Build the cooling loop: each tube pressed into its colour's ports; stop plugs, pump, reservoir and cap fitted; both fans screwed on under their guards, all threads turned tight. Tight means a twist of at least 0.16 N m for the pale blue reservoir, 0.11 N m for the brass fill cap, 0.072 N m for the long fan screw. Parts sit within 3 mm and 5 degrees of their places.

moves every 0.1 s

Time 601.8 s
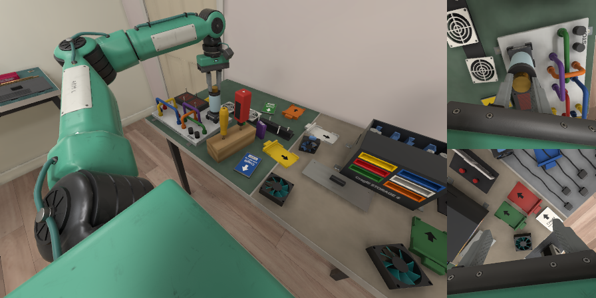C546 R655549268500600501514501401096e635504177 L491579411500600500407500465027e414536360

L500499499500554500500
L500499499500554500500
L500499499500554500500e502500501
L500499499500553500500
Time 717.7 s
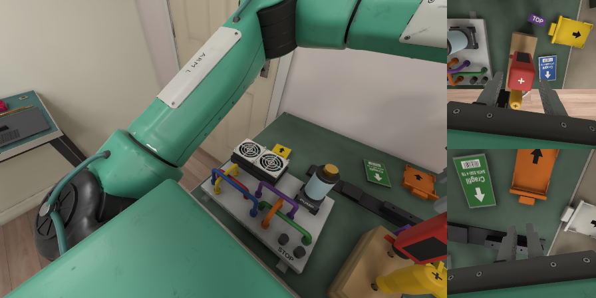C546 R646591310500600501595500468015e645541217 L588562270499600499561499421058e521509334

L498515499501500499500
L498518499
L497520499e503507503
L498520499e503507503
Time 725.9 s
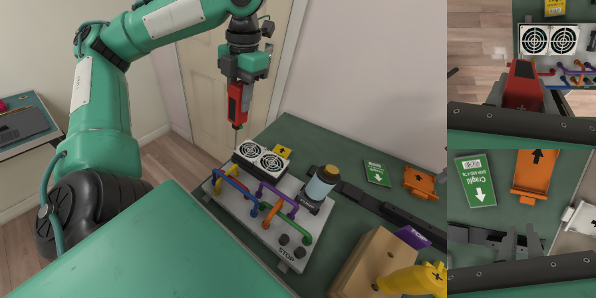C546 R646591310500600501595500468015e646541217 L511557343499600500561500421042e425530364

hold
hold
L499502498
hold
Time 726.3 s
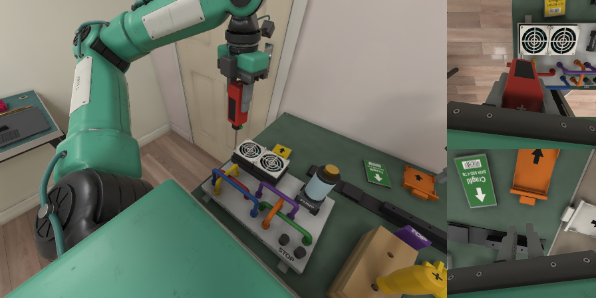C546 R646591310500600501595500468015e646541217 L511557343500600500561500421042e425530364

hold
L500502499
hold
hold
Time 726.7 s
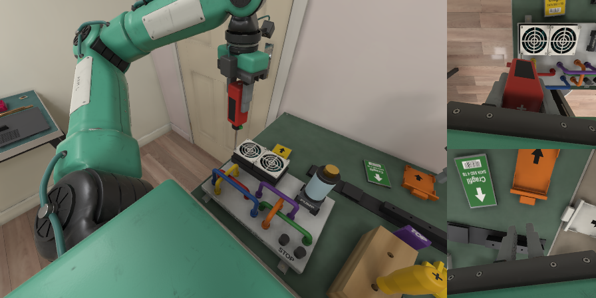C546 R646591310500600501595500468015e646541217 L511557343499600500561500421042e425530364

hold
hold
hold
L500502499
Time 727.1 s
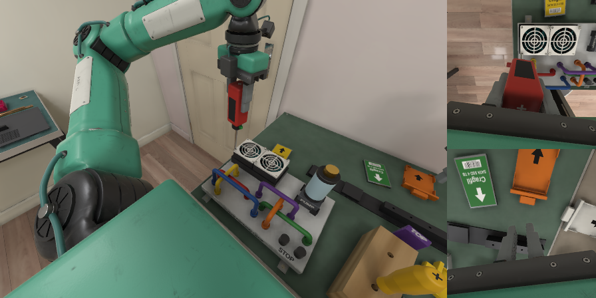C546 R646591310500600501595500468015e646541217 L511557343499600500561500421042e425530364

hold
hold
L499503498
hold
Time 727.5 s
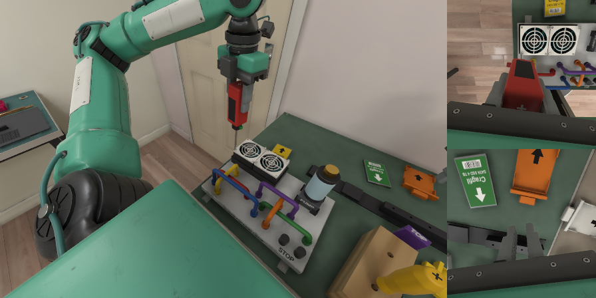C546 R646591310500600501595500468015e646541217 L511557343499600500561500421042e425530364

hold
L500503499
L500503499
hold
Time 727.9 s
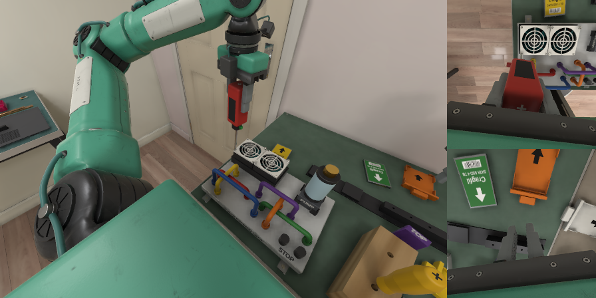C546 R646591310500600501595500468015e646541217 L511557343499600500561500421042e425530364

hold
hold
hold
hold
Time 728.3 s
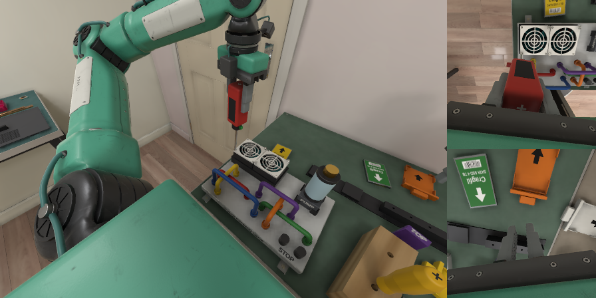C546 R646591310500600501595500468015e646541217 L511557343499600500561500421042e425531364

L500503499
hold
hold
hold
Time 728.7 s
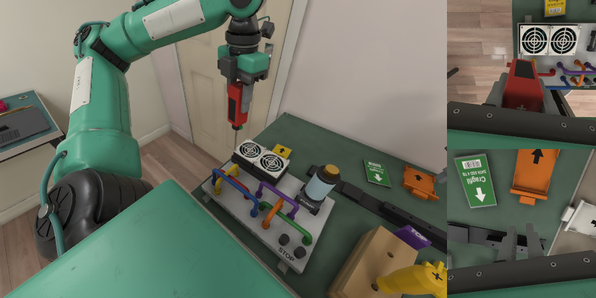C546 R646591310500600501595500468015e646541217 L511558343499600500561500421042e425531364

hold
hold
L500504499
hold
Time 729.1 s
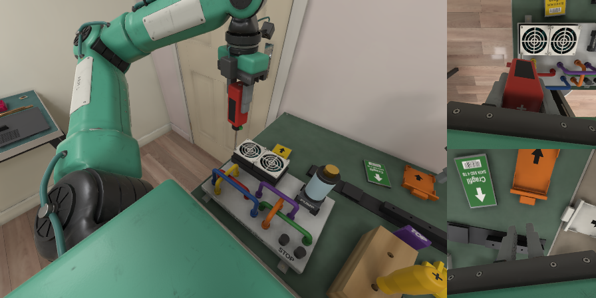C546 R646591310500600501595500468015e646541217 L511558343499600500561500421042e425531364

hold
hold
hold
hold
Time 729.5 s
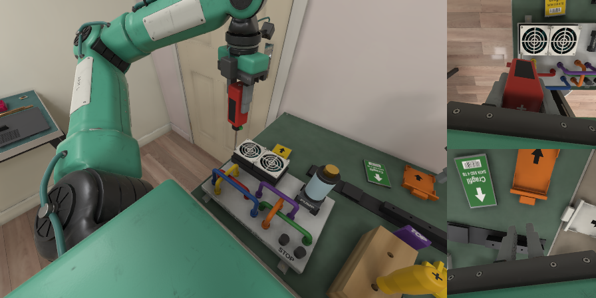C546 R646591310500600501595500468015e646541217 L511558343499600500561500421042e425531364

hold
hold
hold
hold
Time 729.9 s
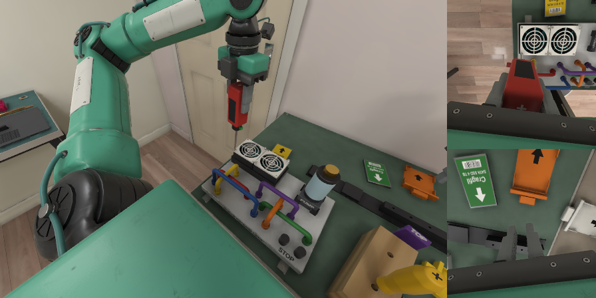C546 R646591310500600501595500468015e646541217 L511558343499600500561500421042e425531364

hold
L499503499
hold
hold
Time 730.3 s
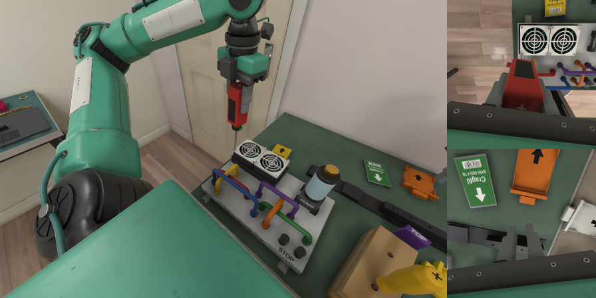C546 R646591310500600501595500468015e646541217 L511558343500600500561500421042e424531364

hold
hold
hold
L500503499
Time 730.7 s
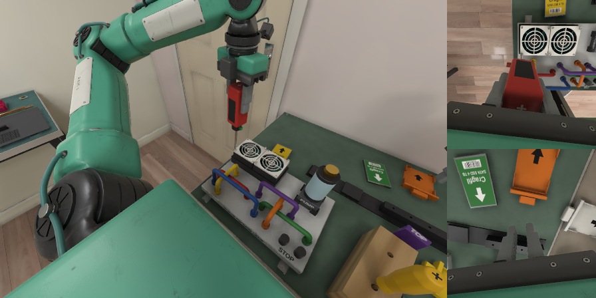C546 R646591310500600501595500468015e646541217 L511558343500600500562500421042e424531364

hold
hold
hold
hold
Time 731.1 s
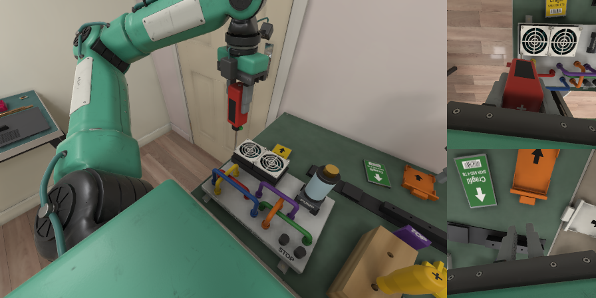C546 R646591310500600501595500468015e646541217 L511558343499600500562500422042e425531364

L500504498
hold
hold
L500499499
L500493498
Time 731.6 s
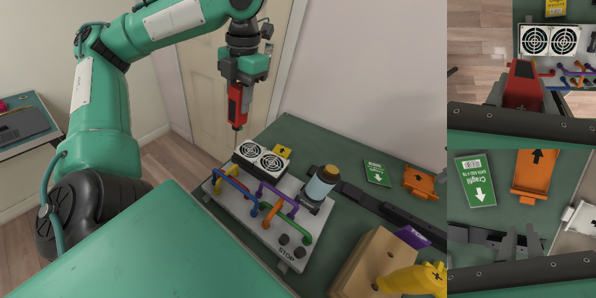C546 R646591310500600501595500468015e646541217 L511558343499600500562500422042e425531364

L504486495499501500500
L509479489e514484500
L520475478
L528486472
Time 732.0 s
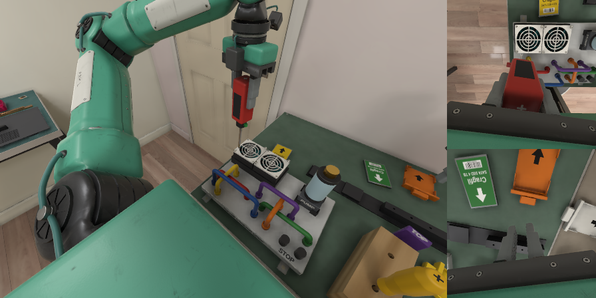C546 R646591310500600501595500468015e646540216 L515552339499600499562499421042e430525364

L529496473
L525503477
L515506485e518494501
L506507492e508497500
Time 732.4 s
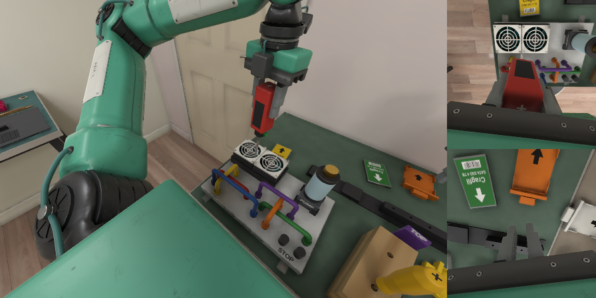C546 R646591310500600501595500468015e645541216 L525553330499600499562500421042e442520365

L500505496
L500503498
L500503500
L500503499
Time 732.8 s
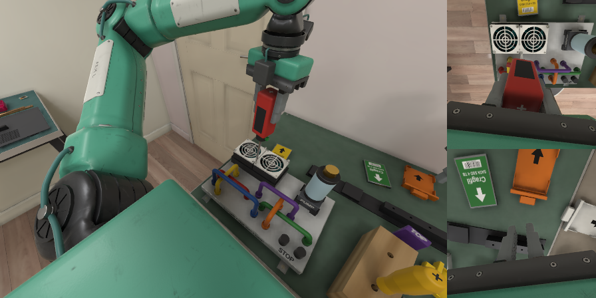C546 R646591310500600501595500468015e646541216 L526556329499600499562499421042e443521365

L499503499
L499503499
L499503499
L499504499
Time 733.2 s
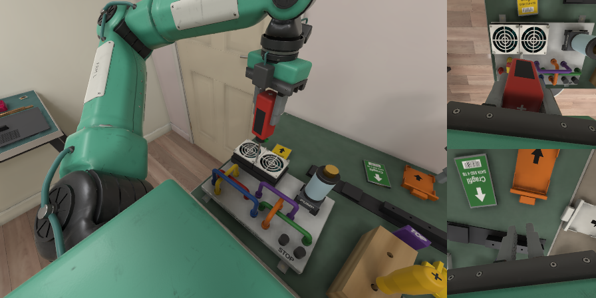C546 R646591310500600501595500468015e646541217 L526557329499600499562499421042e443522366

hold
hold
hold
hold
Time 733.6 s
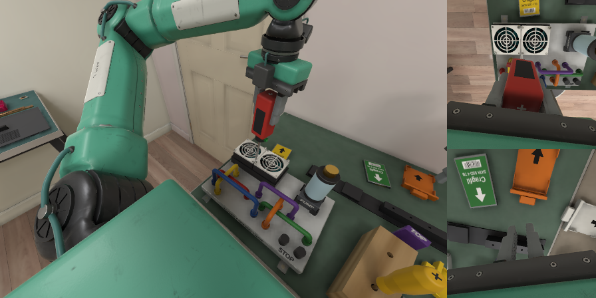C546 R646591310500600501595500468015e646541217 L526557330499600500562501421042e443521365

hold
L499504498
hold
hold
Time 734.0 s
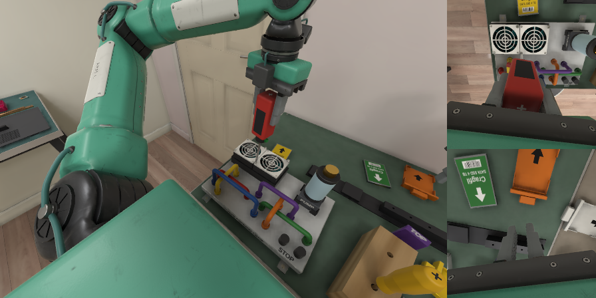C546 R646591310500600501595500468015e646541217 L526557329499600499562500421042e443521366

L500504499
hold
hold
hold
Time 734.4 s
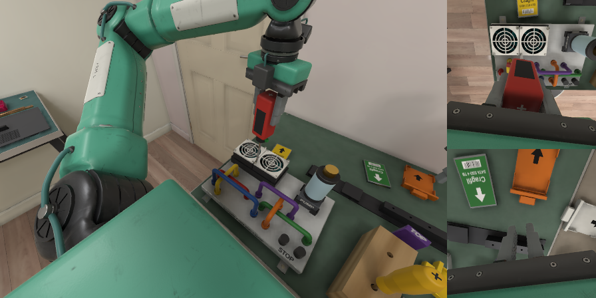C546 R646591310500600501595500468015e646541217 L526557329500600499562499421042e443522366

hold
hold
L500504499
hold
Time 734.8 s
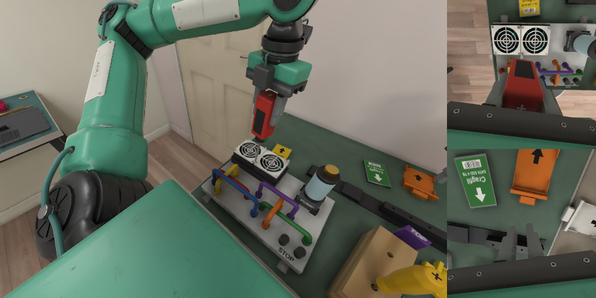C546 R646591310500600501595500468015e646541217 L526557330499600501562501421042e443521366

hold
hold
hold
hold
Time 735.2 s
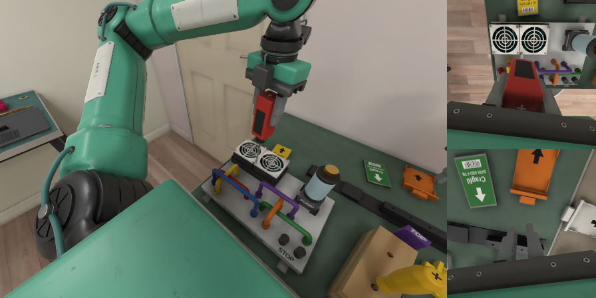C546 R646591310500600501595500468015e646541217 L526557329499600499562500421042e443522366

L500504499
hold
hold
hold
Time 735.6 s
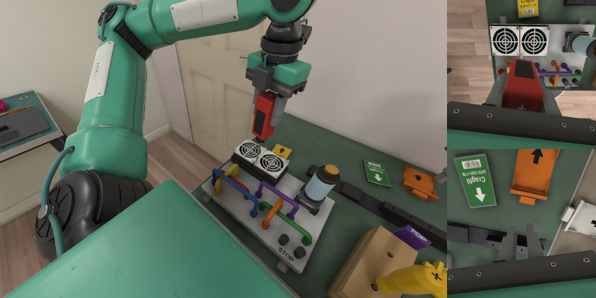C546 R646591310500600501595500468015e646541217 L526557329500600500562500421042e442522366

hold
hold
hold
L500504499
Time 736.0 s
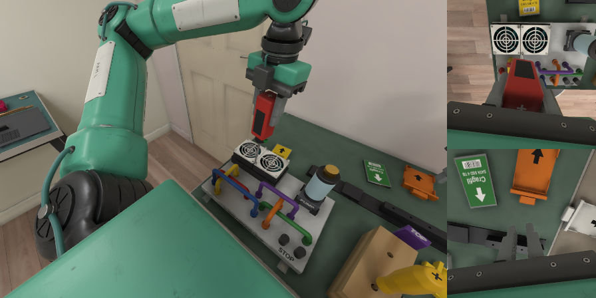C546 R646591310500600501595500468015e646541217 L526557330498600500562501421042e443522366

hold
hold
hold
hold
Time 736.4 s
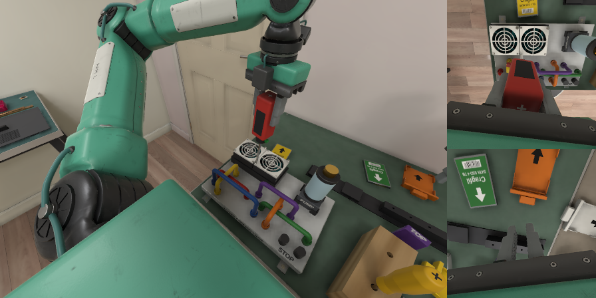C546 R646591310500600501595500468015e646541217 L526558330500600499562500421042e442522366

hold
hold
L499502498
hold
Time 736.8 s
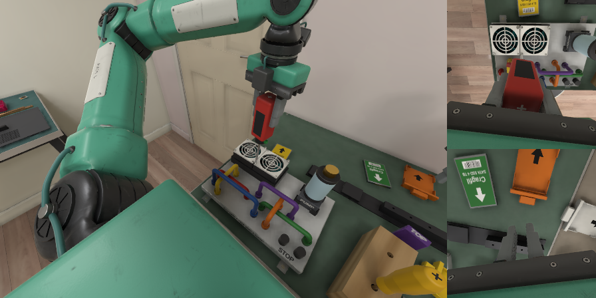C546 R646591310500600501595500468015e646541217 L526558329499600500562500421042e443522366

hold
hold
hold
hold
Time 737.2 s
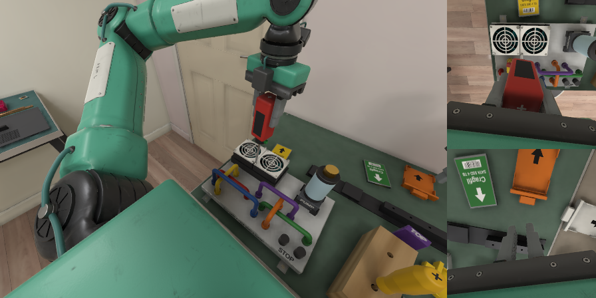C546 R646591310500600501595500468015e646541217 L526558329499600500562500422042e443522366

L499502498
hold
hold
hold
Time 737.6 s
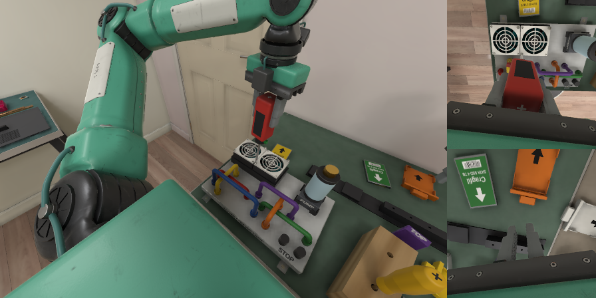C546 R646591310500600501595500468015e646541217 L526558329500600500563500422042e442522366

hold
L500503499
hold
L500504499
hold
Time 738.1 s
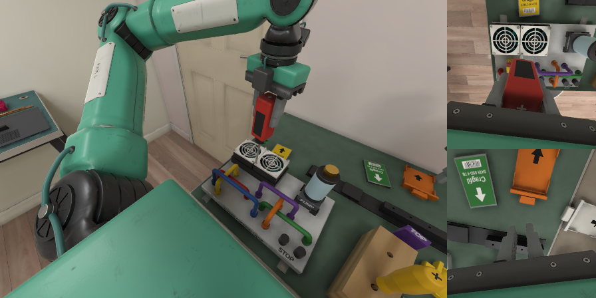C546 R646591310500600501595500468015e646541217 L526558330499600500563500422042e443522366

hold
L499499498
L500494499
L502487502
L505479508
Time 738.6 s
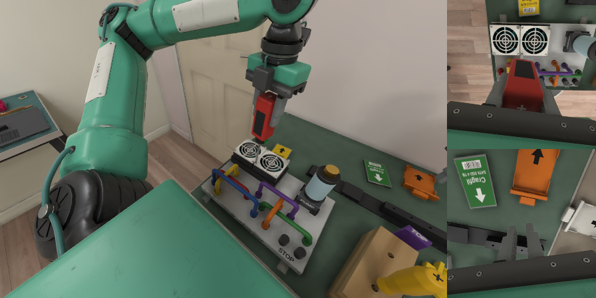C546 R646591310500600500595500468015e646540216 L526558330498600498563499422042e443522365

L513475518e509491498
L520473528
L519492527
L516503525
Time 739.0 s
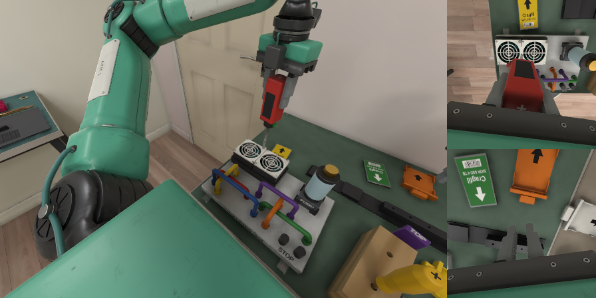C546 R646591310500600501595500468015e646541217 L533552340499600499561500421042e447521366

L510507516
R499499499 L504506506
L501504500
L500502499
